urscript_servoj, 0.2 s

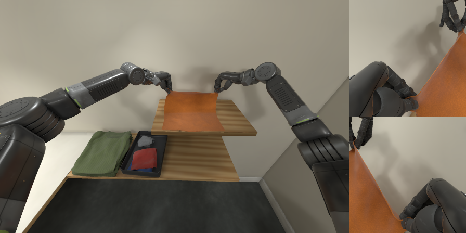R joints 78 38 -44 67 88 -59 -23, 668 -221 461, 37 31 -88, 67 57 48, 0, tips 10 39 124, 18 46 124, 2 51 127, -13 46 121, -28 88 110. L joints 100 27 -87 71 88 -34 8, 668 30 461, 37 -31 -88, -67 57 -48, 0, tips 17 -38 126, 23 -51 126, 4 -46 124, -13 -47 122, -28 -49 110. Torso joints 399. Base. Head 0 35. Camera 83 -1 707, 81 0 -58, 0 -100 0
servoj([1.3666, 0.6672, -0.7731, 1.1694, 1.5292, -1.0211, -0.4067]) # right
rq_move(255) # right
set_thumb([0.010, 0.039, 0.124]) # right
set_index([0.018, 0.046, 0.124]) # right
set_middle([0.002, 0.051, 0.127]) # right
set_ring([-0.013, 0.046, 0.121]) # right
set_little([-0.028, 0.088, 0.110]) # right
servoj([1.7368, 0.4780, -1.5152, 1.2455, 1.5352, -0.5975, 0.1359]) # left
rq_move(255) # left
set_thumb([0.017, -0.038, 0.126]) # left
set_index([0.023, -0.051, 0.126]) # left
set_middle([0.004, -0.046, 0.124]) # left
set_ring([-0.013, -0.047, 0.122]) # left
set_little([-0.028, -0.049, 0.110]) # left
set_torso([0.399])
set_base([0.000, 0.000, 0.0000])
set_head([0.0011, 0.6180])

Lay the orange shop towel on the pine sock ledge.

servoj([1.3235, 0.7543, -0.7909, 1.3408, 1.5023, -0.9761, -0.2772]) # right
set_thumb([0.017, 0.061, 0.115]) # right
set_index([0.020, 0.035, 0.119]) # right
set_middle([0.004, 0.041, 0.122]) # right
set_ring([-0.013, 0.047, 0.121]) # right
set_little([-0.028, 0.089, 0.110]) # right
servoj([1.7613, 0.5428, -1.5546, 1.3949, 1.4115, -0.5844, 0.3256]) # left
set_thumb([0.017, -0.066, 0.115]) # left
set_index([0.019, -0.037, 0.119]) # left
set_middle([0.005, -0.042, 0.122]) # left
set_little([-0.027, -0.049, 0.110]) # left
set_torso([0.398])
set_base([0.000, 0.000, -0.0002])
